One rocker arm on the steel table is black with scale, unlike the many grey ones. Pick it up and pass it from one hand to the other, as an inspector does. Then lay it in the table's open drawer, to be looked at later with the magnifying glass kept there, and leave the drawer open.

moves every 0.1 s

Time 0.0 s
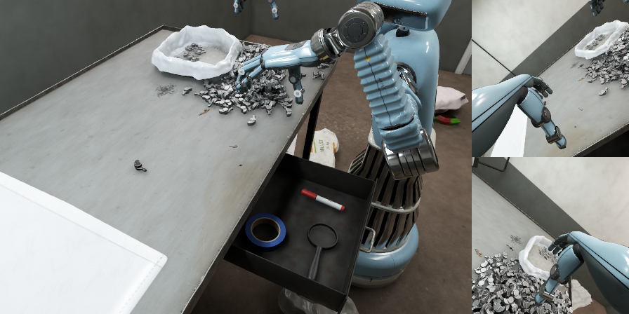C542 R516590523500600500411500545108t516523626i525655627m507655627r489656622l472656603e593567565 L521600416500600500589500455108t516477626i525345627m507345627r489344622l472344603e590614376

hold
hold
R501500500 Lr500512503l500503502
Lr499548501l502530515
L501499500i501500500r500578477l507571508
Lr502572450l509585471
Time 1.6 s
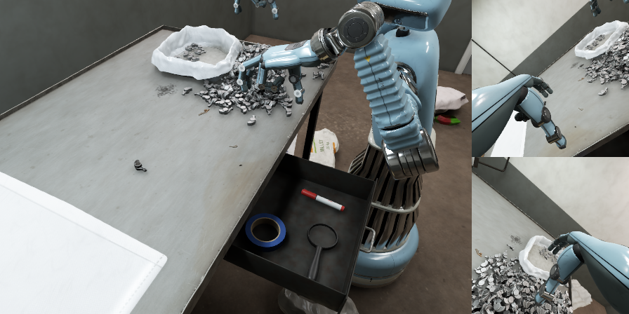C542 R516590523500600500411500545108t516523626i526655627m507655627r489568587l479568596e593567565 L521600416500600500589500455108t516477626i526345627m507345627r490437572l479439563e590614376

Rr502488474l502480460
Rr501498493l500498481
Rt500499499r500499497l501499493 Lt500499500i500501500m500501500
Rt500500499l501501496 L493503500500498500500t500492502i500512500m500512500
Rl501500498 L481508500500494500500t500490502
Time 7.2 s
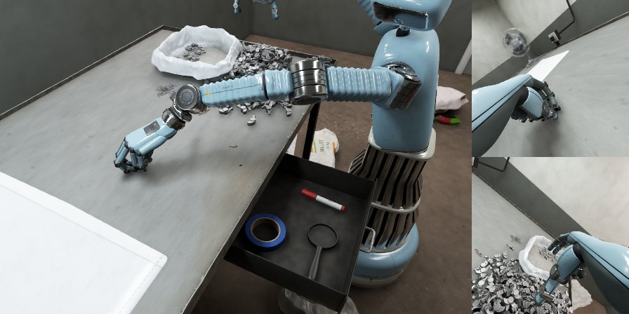C542 R516590523500600500411500545108t516523626i526655627m507655627r490563572l479561563e593567565 L431657415492600505587505549013t516427626i525398627m507396627r491439563l479439555e543600425

R496501494495500501500t500509502i500488500m500488500 L500490500t501494498i500503500m500505499r500500496l500500497
R492503489490501501500t500511501i500488500m500488500 L502479501500500502500r500499497l500499497
R489505485486501502500t500510500i500488500m500488500 L509471506499502506500
R487506482483502503500t500512500i500488500m500488500 L517469510499504509500i499504499r499498499l500499498
R486507480482502503500t500508500i500488500m500488500 L523472514499506512500t501492497r499498499
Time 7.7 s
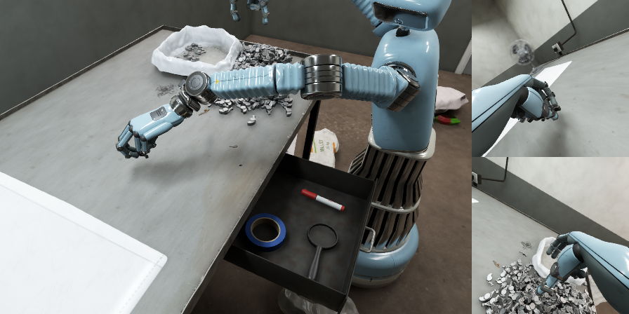C542 R510592514497597477412508546079t516538630i526634627m506634627r490563572l479561563e590571565 L435644418481598504588515546014t516427627i525398627m507397627r491438559l478437551e548592417

R485508480481501502500i500488500m500488500 L526477517499507515500i499505499m500506498r499498499l501500499
R485508480481501503500t500505499i500488500m500488500 L527480519500507516500t501491497r500498499
R485508480482502503500t500508500i500488500m500488500 L527481520500507516500
R485508480482502503500t500511500i500495500m500495500 L527481519499507516500
R485508479481501503500t500511500i500495500m500495500e492516503 L526481518499507516500
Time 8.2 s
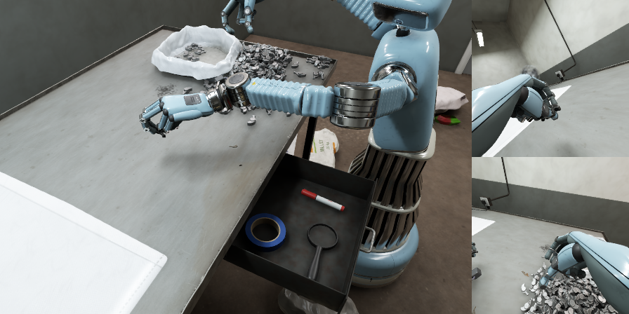C542 R501596501492583445412520544050t516551628i526618627m506618627r490563572l479561563e584579565 L448633428453588506584542534013t516427626i525398627m507397627r491436558l478437551e563597396

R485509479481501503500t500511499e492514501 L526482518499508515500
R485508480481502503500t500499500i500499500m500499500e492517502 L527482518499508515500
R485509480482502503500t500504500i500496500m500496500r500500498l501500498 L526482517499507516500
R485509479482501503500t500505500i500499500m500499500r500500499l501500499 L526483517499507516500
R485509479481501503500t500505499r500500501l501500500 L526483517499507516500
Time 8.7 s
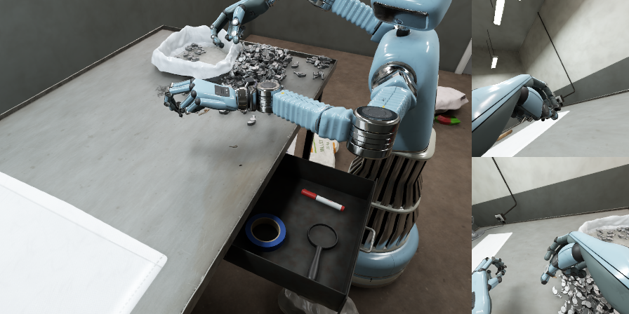C542 R492600489487558420412530537037t516560628i526614627m506614627r491563571l479561562e579589565 L462622438430570513571567522013t516427626i525398627m507397627r491436558l478437551e572607386

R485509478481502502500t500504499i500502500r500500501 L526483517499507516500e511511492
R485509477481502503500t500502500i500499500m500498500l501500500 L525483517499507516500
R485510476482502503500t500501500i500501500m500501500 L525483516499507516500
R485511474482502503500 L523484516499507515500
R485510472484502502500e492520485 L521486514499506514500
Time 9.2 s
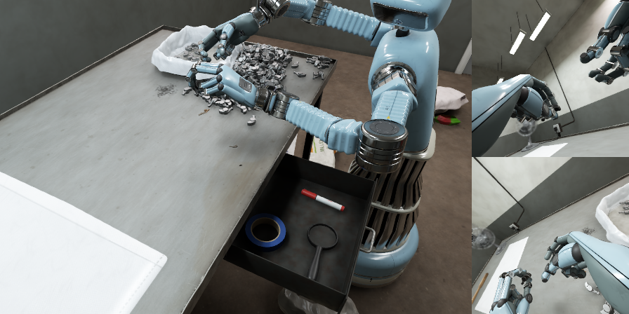C542 R483604474482527405412538528036t516562627i526615627m506615627r491563571l480561563e574602561 L474612448415547522551585513009t517425626i525400627m507398627r491436558l478437551e577613382

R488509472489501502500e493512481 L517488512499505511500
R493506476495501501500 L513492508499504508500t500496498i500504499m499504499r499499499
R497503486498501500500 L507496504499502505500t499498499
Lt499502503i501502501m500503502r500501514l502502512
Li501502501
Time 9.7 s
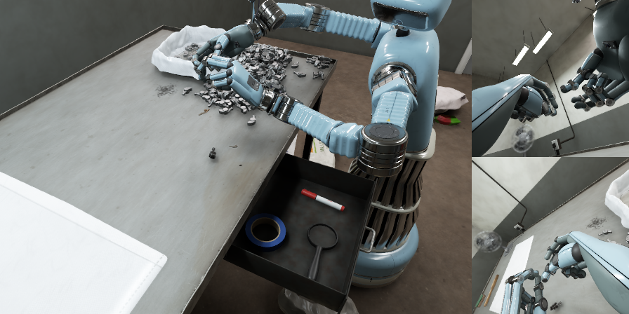C542 R480606466481519404412539526036t516562627i526615627m506616627r491563571l480561563e571606553 L479609451411538526542590510000t516420626i525405627m506405627r491437566l479440558e578615381

Lm500502501
Lt500502500
Lt500498499
L501501499500500498500m500499500
L501504495500500494500t500504501i500492501m501492501
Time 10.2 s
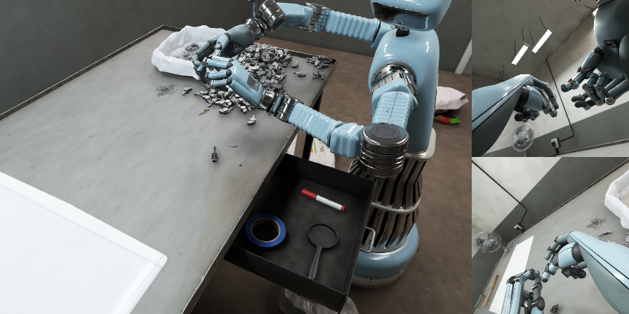C542 R480606466481520404412539526036t516562627i526615627m506616627r491563571l480561563e571606553 L479609450412541526544589510000t516420626i526406627m506405627r491437572l480439563e578615381

L501507491499499489500t500514502i501482501m501482501
L502510489499499485500t500516501i501481500m500482500
L503512487499500483500t500512500i499486499m500486499
L503512485498500482500
L502512485498500481500e517488495
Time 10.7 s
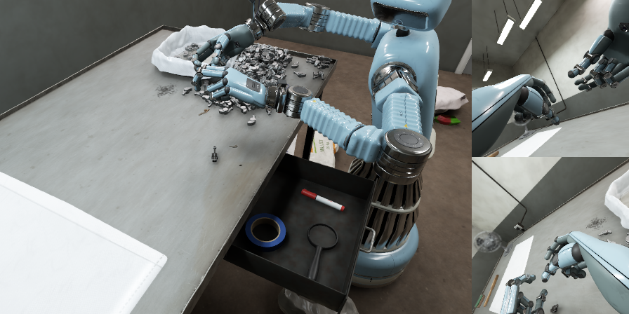C542 R480606466481520404412539526036t516562627i526615627m506616627r491563571l480561563e571606553 L480617443428566523569572508038t516438629i525384627m507384627r491437572l480439563e587617377

L502513486499500481500t500502498e513484498
L501514486499499482500e510489498
L501514486498499482500e506495499
L501514486498499481500e502500499
R501499500 L501514486499500481500e499501500
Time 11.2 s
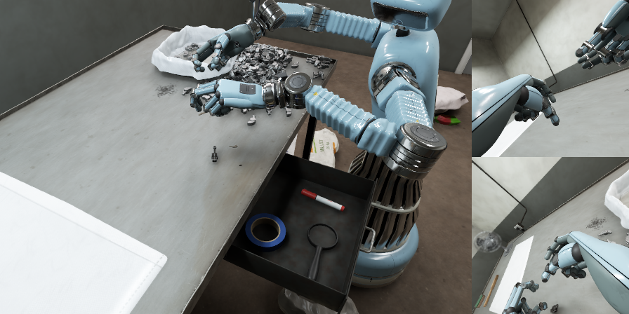C542 R480606466481520404412539526036t516562627i526615627m506616627r491563571l480561563e571606553 L482626435456587521590544507038t516438627i525384627m507383627r491437572l480439563e592612376

L501515486499500481500e496500501
L501516486498500481500e494497502
L501517486498499481500e492494503
L501519486499499482500e490496504
L501520488499500484500e490497504
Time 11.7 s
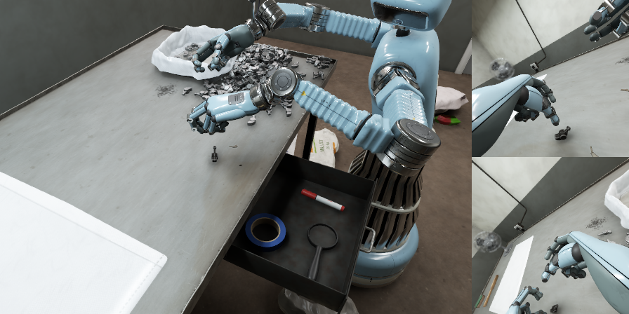C542 R480606466481520404412539526036t516562627i526615627m506616627r491563571l480561563e571606553 L483636427488598519599511507038t516438627i525384627m507383627r491437572l480439563e588611378

L501521491499500487500e492498503
L501518494499500491500
L500509497
hold
hold
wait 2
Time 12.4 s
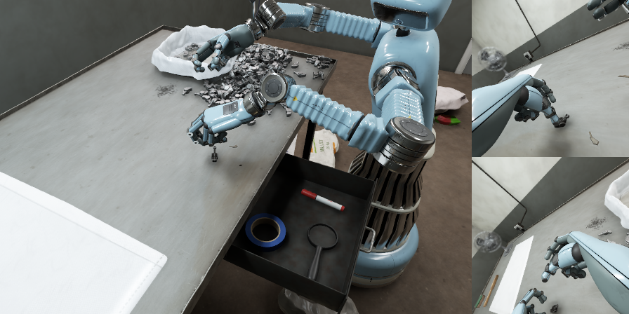C542 R480606466481520404412539526036t516562627i526615627m506616627r491563571l480561563e571605553 L484642424499598518600500507038t516438627i525384627m507383627r491437572l480439563e586610379

L501510500
L501520500
L501526499500501500500
L500526499500502500500
L500522500
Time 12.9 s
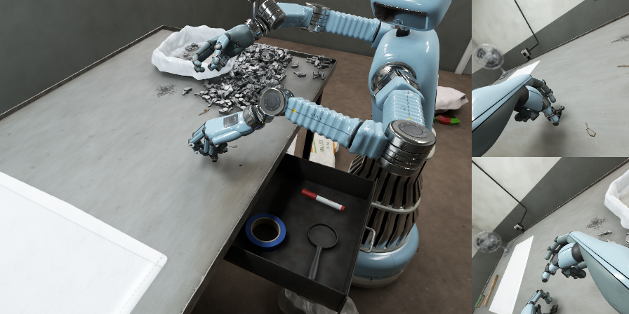C542 R480606466481520404412539526036t516562627i526615627m506616627r491563571l480561563e571606553 L484652424499598517600500505038t516438627i525384627m507383627r491437572l480439563e587611378

L501516500
L501508500
hold
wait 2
Lt500495499i500505500m500505501
hold
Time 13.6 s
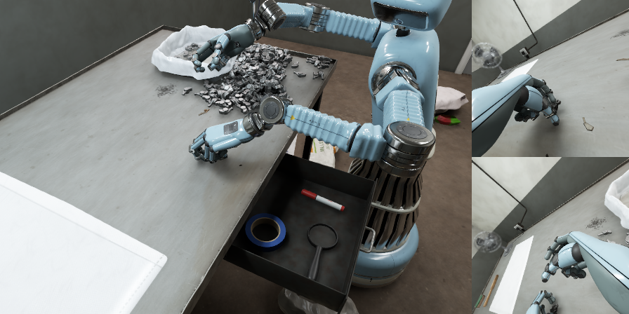C542 R480606466481520404412539526036t516562627i526615627m506616627r491563571l480561563e571606553 L484657424499598517600500505036t516437627i525385627m507384627r491437572l480439563e587612378

Lt500495499i500505500
Lt500496502i500505500m500505500
Lt500495500i500505500m500505500
Lt500495499i500505500m500505500
Li500505500m500505500
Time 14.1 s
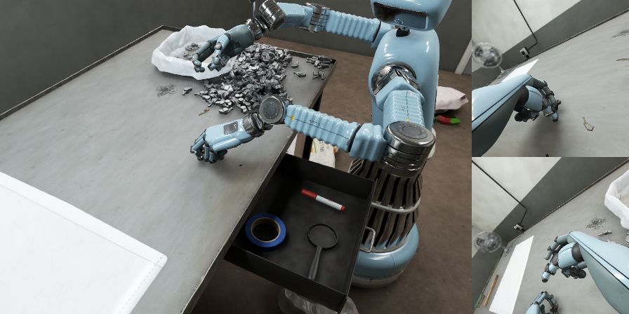C542 R480606466481520404412539526036t516562627i526615627m506616627r491563571l480561563e571606553 L484657424499598517600500505019t516429627i525393627m507392627r491437572l480439563e587612378

Li500504500m500505500
Lt500502502i500499500m500501500
Lt500500501i500501500r500500499l500500499
Lt500496499i500503499m499502499r500501496l501500497
Lt500493497i499505499m499504499l501500496
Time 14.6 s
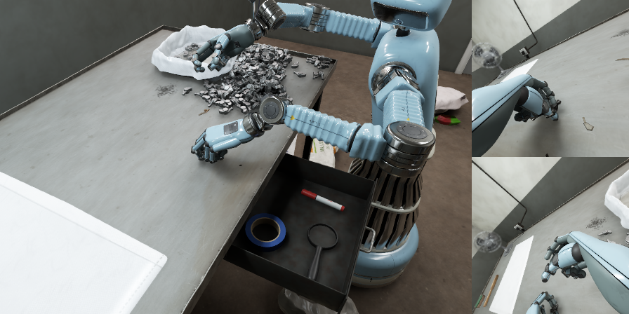C542 R480606466481520404412539526036t516562627i526615627m506616627r491563571l480561563e571606553 L484657424499598517600500505016t516427627i526396627m507395626r491437570l479439561e587612378

Lr500500496l501500496
Lt501493498i499507499m500507499r500500496l501500496
Lt501492496r500500496
Lr499500496l500500497
Lr499500496l500500497
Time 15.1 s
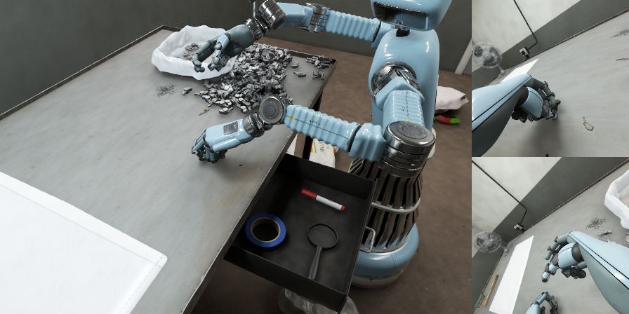C542 R480606466481520404412539526036t516562627i526615627m506616627r491563571l480561563e571606553 L484657424499598517600500505013t516427626i525398627m507397626r491438564l479439556e587612378

R500499502t500497500i500503500m500503500 L501494501
R500499505500499499500 L501484501m500505500r500500497l500499497e501496500
R500498507499498498500 L500474505500500504500e501498500
R500498508499498498500i500501500 L500467511501498509500r500499498l500499498e503500499
R499499509500498498500 L500466516502496513500
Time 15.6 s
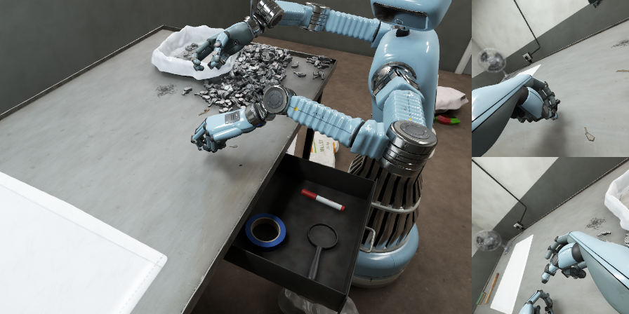C542 R480606468483519403412541523041t516560627i526618627m506618627r491563571l480561563e571606555 L483647426493598518600506506013t516427626i525398627m507397627r491438559l478438552e588611378

R499498510500498498500 L501469518502495515500r499498499
R499498511500498497500 L501472521502495517500
R499499512500498497500 L500475522502495518500
R499499512500498497500 L500476522503495518500
R499498511500497497500 L500476522503495518500
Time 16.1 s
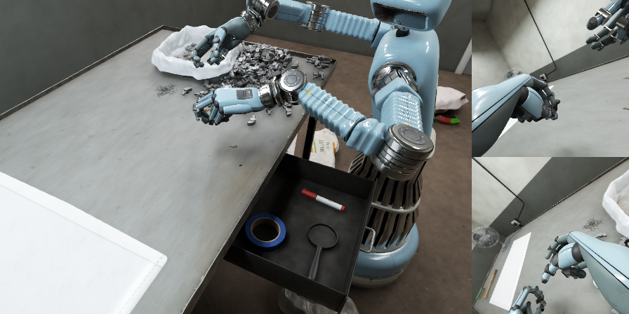C542 R479606474488520403413545521041t516560627i526618627m506618627r491563571l480561563e572606557 L482633436464591520593534515013t516427626i525398627m507397627r490436558l478438551e586614378

R499498509500497497500 L500477522503495517500
R499499507499497497500 L499477522502495517500
R499500503499498498500 L499477522502495518500
R499501499500498498500 L499477522503495518500
R499501495 L499477521503495517500
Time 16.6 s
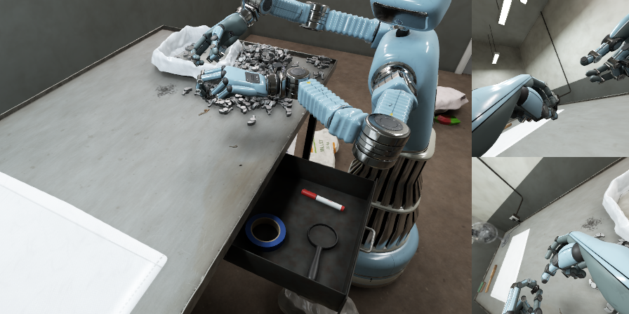C542 R479605477494520402415550515041t516560627i526618627m506618627r491563571l480561563e572606557 L480618449431570519572563527013t516427626i525398627m507397627r490436558l478438551e575609384

R500500493 L499479521502495516500
R500500494 L500481519502496515500
R500501495 L500485515501497512500
R500501495 L500491510501498507500
L500496504
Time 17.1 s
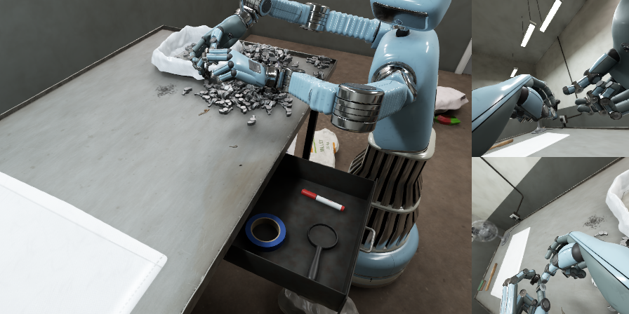C542 R478606474494520402415551515041t516560627i526618627m506618627r491563571l480561563e571606554 L479608458415551516553578534013t516427626i525398627m507397627r490436558l478438551e563597396

L500498501500500501500
R501499501
hold
R501497500 L501497499
R502490499e501500494 L502490499e503489500
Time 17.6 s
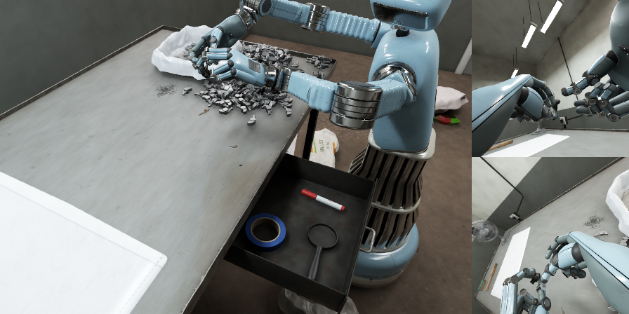C542 R478606474494520402415551515041t516560627i526618627m506618627r491563571l480561563e571605554 L479608458415550516553578534013t516427626i525398627m507397627r490436558l478438551e563597396

R503480499500500501500e502497488 L503481499e504473503
R503474500e504490484 L503474499m499506498r500499499e505464505
R502472500e505485482 L502472500500500500500e505463506
R500473500e505483482 L501472500e505463506
R500476500e505482484 L500475500e505464507
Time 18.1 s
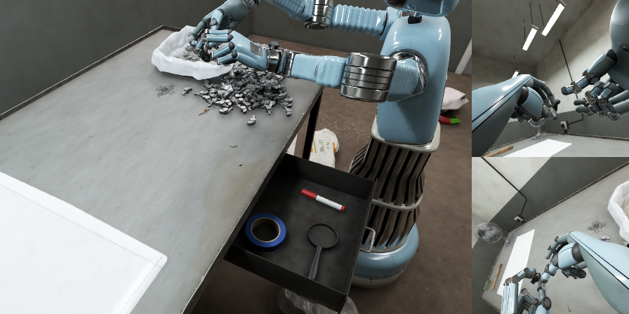C542 R479592473494520402415550515041t516560627i526618627m506618627r491563571l480561563e573599545 L480594458415550516552578534013t516427626i525398627m507397627r490436558l478438551e566579398

R500479501e505482486 L500478501e503466508
R499481501e506482486 L500481501e502467509
R499486500e505485486 L500485501e501468510
R499493500500500499500e504492488 L499492501e499477509
R499499501e501500493 L499498501500499499500e498491505
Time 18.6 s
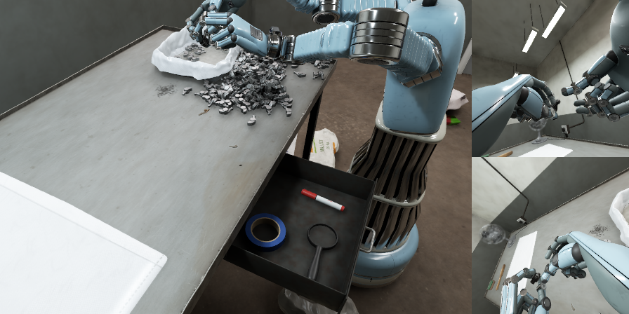C542 R479583473495520402415550515041t516560627i526618627m506618627r491563571l480561563e576591538 L479585458415550516552578534013t516427626i525398627m507397627r490436558l478438551e567562403

R499501501
Lt502492497
hold
hold
R500501491
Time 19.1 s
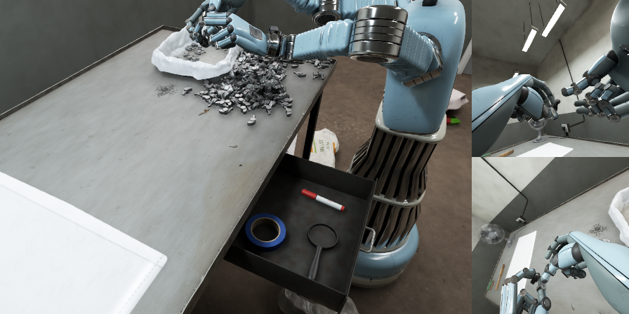C542 R478584473495520402415551515041t516560627i526618627m506618627r491563571l480561563e576591537 L479586458415551515553578535013t517427626i525398627m507398627r490436558l478438551e567562403

R499503481e501494490
R500504475e501491489
R500504477e501490488
R500503481e501491489
R500503485e501492491
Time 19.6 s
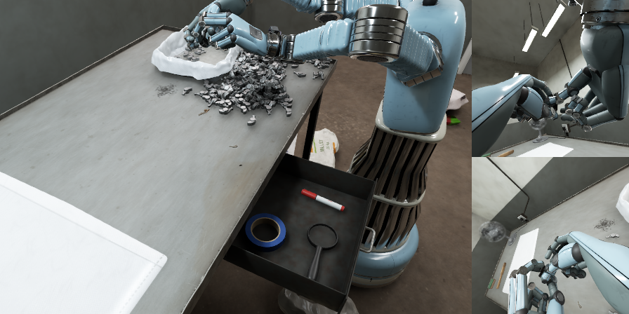C542 R478586462495520402415551515041t516560627i526618627m506618627r491563571l480561563e577587531 L479586458415551515553578535013t517427626i525398627m507398627r490436558l478438551e567562403

R500502491
Rt500499500
hold
hold
Ri500495500m500495500
hold
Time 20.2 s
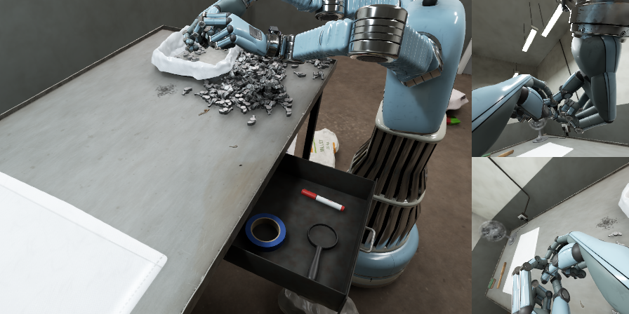C542 R478586460495520402415551515041t516559627i526617627m506617627r491563571l480561563e577586530 L479586458415551515553578535013t517427626i525398627m507398627r490436558l478438551e567562403

Ri500495500m500495500 Lt500492497
Ri500495500m500495500
Ri500495500m500495500
Ri500495500m500495500
Ri500495500m500495500
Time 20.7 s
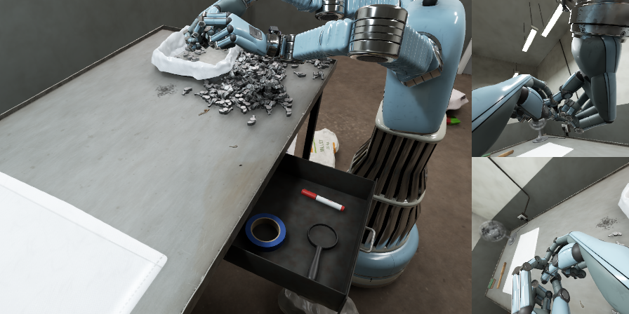C542 R478586460495520402415551515033t516559627i526609627m506609627r491563571l480561563e577586530 L479586458415551515553578535013t516427626i525398627m507398627r490436558l478438551e567562403

Ri500495500m500495500
Ri500495500m500495500
Ri500495500m500495500
Ri500499500m500495500
Rm500495500
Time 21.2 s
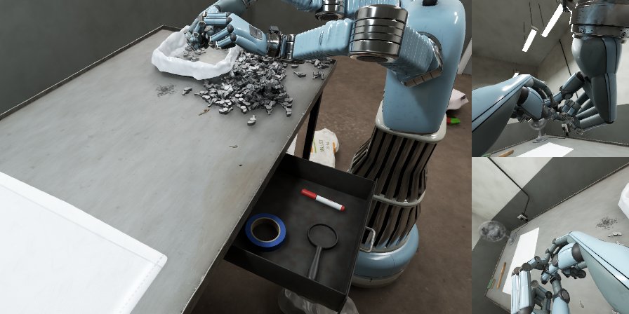C542 R478586460495520402415551515026t516559627i526603628m506601627r491563571l480561563e577586530 L479586458415551515553578535013t516428626i525398627m507398627r490436558l478438551e567562403

Rt500501500i499498500m501500500
Rt500504500i499496499m500499499r500500498l501500498
Rt500507500i499495499m500498499r500500496l501500496
Rt500507500i499495499m500496499
Ri499495499r499500496l501500496
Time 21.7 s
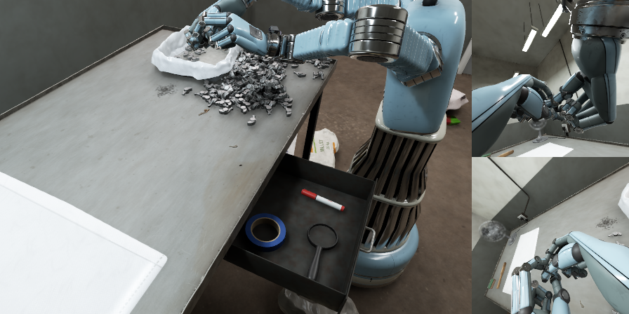C542 R478586460495520402415551515021t516563628i525602628m507600627r491563568l480561560e577586530 L479585458415551515553578535013t516428626i525398627m507398626r490436558l478438551e567562403

Rt500508498i499490498m499491498r499500496l501500497
Rt500507497i499490498r500500496l501500497
Rt500508497i499488498m499489498r500500496l500500497
Rm500491499r500500496l500500497
Rr499500496l500500497 Lt500494498i500504499m500503499
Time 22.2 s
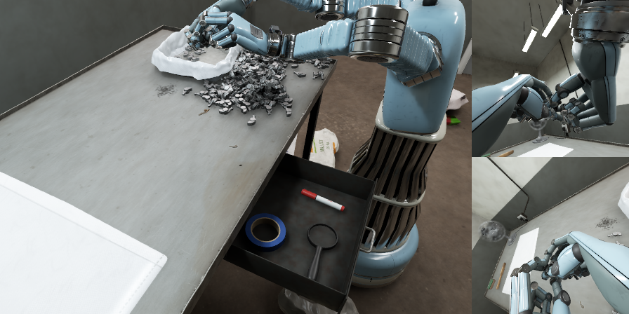C542 R477587460494520402415551516012t516567628i527597628m506595628r491562562l479561554e577586529 L480585458415551515553578535013t516428626i525398627m507398626r490436558l478438551e567562403

R502497500i498492498r499501497l500501497 L499501500t500498500i500501500m500501500
R502497501 Lt500501500i500499500m500499500
R502497501500500501500e499497505 L499501501t500503500i500496500m500497500
R501497501m499492497r500502499l501500499e500496505 L498501502t500503501i500495500m500495500
R501497502e499496503 Lt501511501i501485501m500485501r500501506l501502504
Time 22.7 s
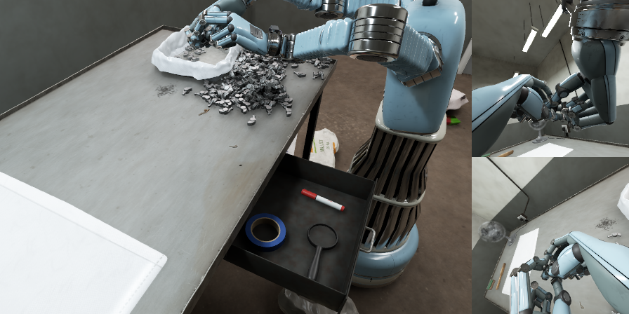C542 R477586461494521402415550516012t516567628i527596628m507595628r490563559l478562552e577585531 L479585459415550515552578535020t516431627i526394627m507396625r490436558l478438551e567562403

R501497503500499500500e501497503 Lt501511499i500485500m500483501r500501505l502502505
R502495509e500496509 L500502494t501505500i499490500m500484502r500501509l501501507
R502494516501499502500e499498517 L501505486t500501501i499499500m500496501l501500504
R506499512504495505500t501509498i498493498m500493497r499501499 L502506478t500497499i500502500m500503500r500500506
R512505503507492508500t501508498i498494498m500494497l500500499 L501505470t500498498r500500503l501500502
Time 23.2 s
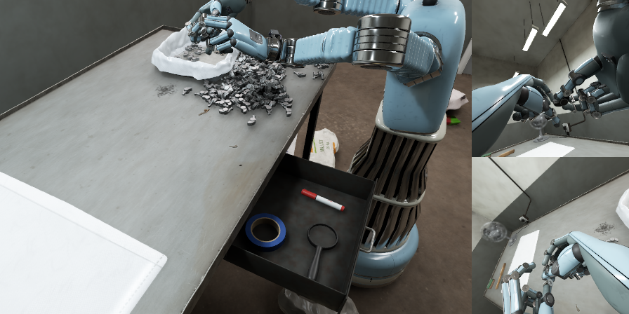C542 R478585465495522403414548515012t516566628i527596628m507595628r491564558l479562551e577585537 L479587455415551515553578534044t516441629i525381627m507379627r491437568l479440559e569566398

R516510495510490510500i498493498m499493497 L499501462i500501500m500503500r500500503l501500502
R517512491510490511500t502510497 L497495459i500501500l501500502
R518513489510489511500 L496491458l501499502e530553466
R518513489510489511500 L496489458e530543475
R518513489511489512500 L496489457e528533482
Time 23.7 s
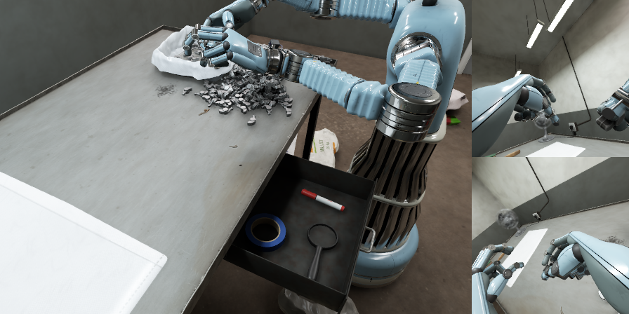C542 R488593461508542410404526504012t516566628i527595628m507594628r490565557l478562551e577592545 L477585431416551515553577534040t516439627i526383627m507383627r491437571l480439562e583592378

R518513489510489512500 L496489457500500501500e524524488
R518513489510489511500 L496488458e523518490
R518513489510489511500 L496488459e519513493
R518513488511489511500 L496489460e517509494
R519513488511489511500 L496489462e513505496
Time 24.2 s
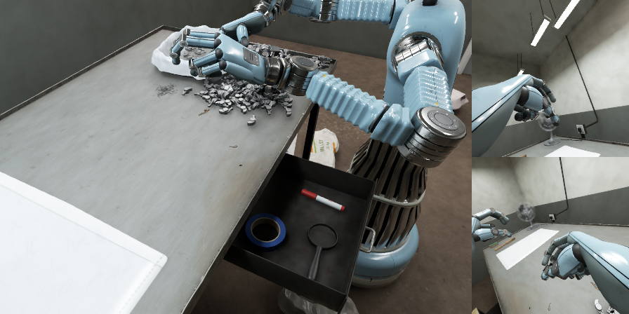C542 R498601455514562423401505487012t516566628i527595628m506594628r490565557l478562551e577597549 L474579408415551515553578534040t516439627i526383627m507383627r491437571l480439562e595601373

R519513489510489511500 L496491468e510503497
R518514490510489511500 L497494476e507501498
R518513489510489511500 L499496487e503502499
R520513488510489512500 Le500501500
R520513488510489512500
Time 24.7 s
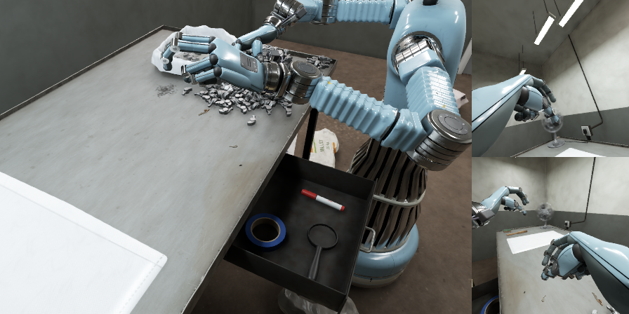C542 R508609449512579439407488466012t516566628i527595628m506594628r490565557l478562551e578599551 L473576397415551515553578534040t516439627i526383627m507383627r491437571l480439562e598602372

R519515489511489511500
R519513488511489511500 L500499501
R520513487510489511500
R520514488510489511500
R520514488510489511500
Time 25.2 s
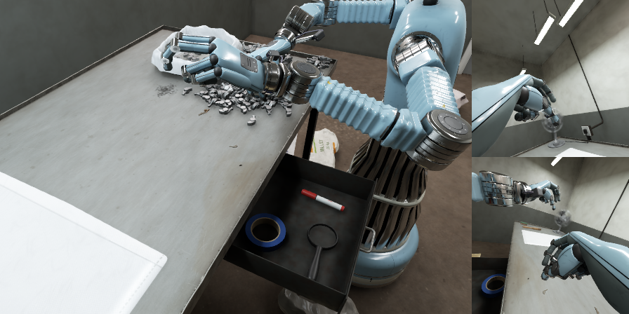C542 R518618443504591459420478444012t516566628i527595628m506594628r490565557l478562551e578600551 L473576397415551515553578534040t516439627i526383627m507383627r491437571l480439562e598602372

R520514488510489511500
R520514488511489511500
R520514488511489511500
R520515488510489511500e498493494
R520515489510489511500t501507498i498494498m500495498
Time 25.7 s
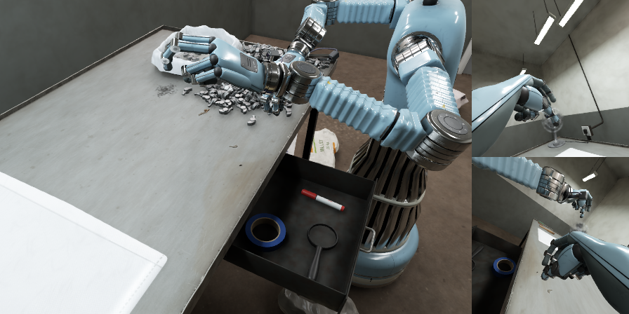C542 R527626438492597476436476427012t517566628i527595628m506594628r490565557l478562551e577598549 L473576397415551515553578534040t516439627i526383627m507383627r491437571l480439562e598602372

R520514489510489511500t501508498
R520514488510489512500t501508498
R520516488511489512500
R519519489511490511500
R518520489510490511500
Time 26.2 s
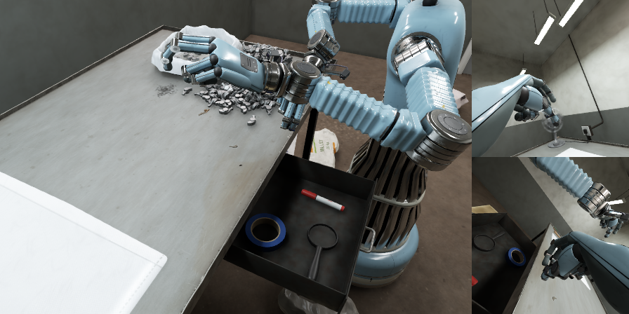C542 R537636431472596493460482410012t517566628i526595628m507594628r490565557l478562551e576595543 L473576397415551515553578534040t516439627i526383627m507383627r491437571l480439562e598602372

R518523489510489511500
R516526489511489511500
R513530489510489511500e499501481
R510534489510489512500
R506542490510490511500
